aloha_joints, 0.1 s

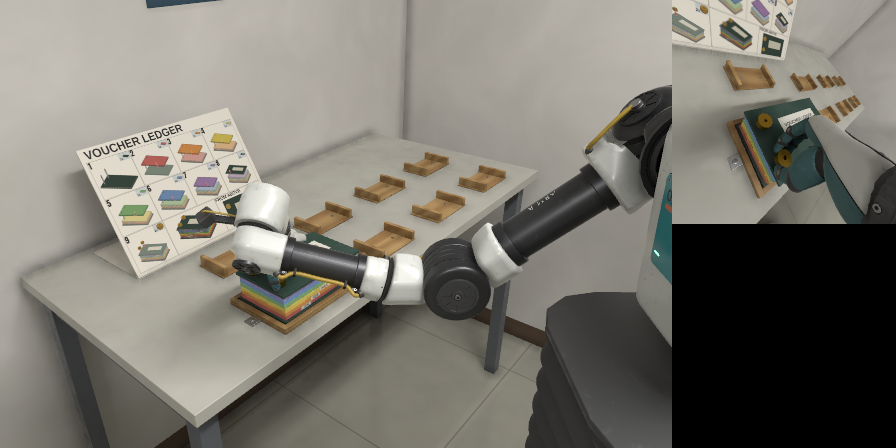R joints 46 2 62 -37 -104 83, 572 -355 90, 1 0 -100, -7 -100 0, 17, tips 12 32 124, 26 60 125, 5 67 126, -10 41 57, -22 41 52. Torso joints 333. Base. Camera 403 518 651, 6 -89 -45, -100 -5 -2
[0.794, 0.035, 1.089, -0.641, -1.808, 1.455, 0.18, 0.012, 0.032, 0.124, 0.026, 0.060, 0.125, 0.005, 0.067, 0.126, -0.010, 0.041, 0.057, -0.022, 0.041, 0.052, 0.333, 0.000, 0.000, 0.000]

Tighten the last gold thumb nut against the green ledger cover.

[0.784, 0.038, 1.108, -0.640, -1.822, 1.443, 0.03, 0.011, 0.032, 0.124, 0.026, 0.059, 0.125, 0.005, 0.066, 0.126, -0.010, 0.041, 0.058, -0.022, 0.041, 0.053, 0.333, 0.000, 0.000, 0.001]
